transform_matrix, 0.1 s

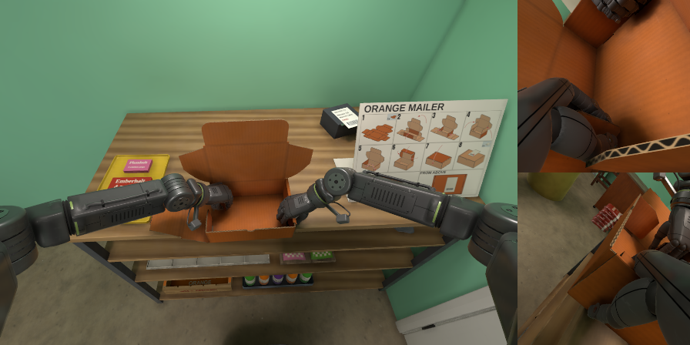R 454 -116 19, 1 5 -100, -4 100 5, 6, tips 14 35 105, 17 52 103, 3 55 103, -10 54 101, -24 70 92. L 523 82 15, 18 0 -98, -43 90 -7, 0, tips 12 -33 103, 17 -44 105, 2 -41 104, -11 -40 102, -23 -40 92. Base. Head -3 49. Camera 128 -4 631, 65 -3 -76, -5 -100 0
right matrix: -0.999 -0.038 0.007 0.454 -0.038 0.998 0.048 -0.116 -0.008 0.048 -0.999 0.019; gripper: 0.006; thumb: 0.014 0.035 0.105; index: 0.017 0.052 0.103; middle: 0.003 0.055 0.103; ring: -0.010 0.054 0.101; little: -0.024 0.070 0.092
left matrix: -0.883 -0.434 0.176 0.523 -0.441 0.898 0.003 0.082 -0.159 -0.075 -0.984 0.015; gripper: 0.000; thumb: 0.012 -0.033 0.103; index: 0.017 -0.044 0.105; middle: 0.002 -0.041 0.104; ring: -0.011 -0.040 0.102; little: -0.023 -0.040 0.092
base: 0.000 0.000 0.000
head: -0.052 0.861

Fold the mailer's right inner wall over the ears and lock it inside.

right matrix: -0.999 -0.038 -0.004 0.454 -0.038 0.997 0.066 -0.116 0.001 0.066 -0.998 0.002; gripper: 0.000; thumb: 0.015 0.058 0.094; index: 0.017 0.051 0.103; middle: 0.003 0.056 0.103; little: -0.023 0.070 0.092
left matrix: -0.885 -0.434 0.170 0.523 -0.440 0.898 0.003 0.081 -0.154 -0.072 -0.986 0.010; thumb: 0.016 -0.062 0.088; index: 0.016 -0.024 0.093; middle: 0.004 -0.032 0.099; ring: -0.011 -0.038 0.101
